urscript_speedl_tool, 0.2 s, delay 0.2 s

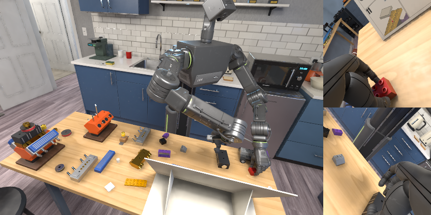R 257 517 533, 0 100 0, 4 0 100, 22, tips 13 15 90, 14 63 91, 5 37 62, -8 34 55, -18 33 50. L 470 638 507, 0 100 0, 3 0 100, 16, tips 13 -18 104, 12 -58 105, 5 -37 57, -8 -34 51, -17 -33 46. Base. Camera 1508, 2 51 86, 100 -4 0

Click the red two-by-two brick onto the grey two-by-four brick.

speedl(in_tool([0.000, 0.000, 0.000, 0.00, 0.00, 0.00]), a=5) # right
rq_move(186) # right
set_thumb([0.000, 0.000, 0.000]) # right
set_index([0.000, 0.000, 0.000]) # right
set_middle([0.000, 0.000, 0.000]) # right
set_ring([0.000, 0.000, 0.000]) # right
set_little([0.000, 0.000, 0.000]) # right
speedl(in_tool([-0.001, 0.019, -0.128, -0.01, 0.00, 0.26]), a=5) # left
rq_move(251) # left
set_thumb([0.000, 0.000, 0.000]) # left
set_index([0.000, 0.000, 0.000]) # left
set_middle([0.000, 0.000, -0.007]) # left
set_ring([0.000, 0.000, 0.000]) # left
set_little([0.000, 0.000, 0.000]) # left
set_base([0.000, 0.000, 0.00])
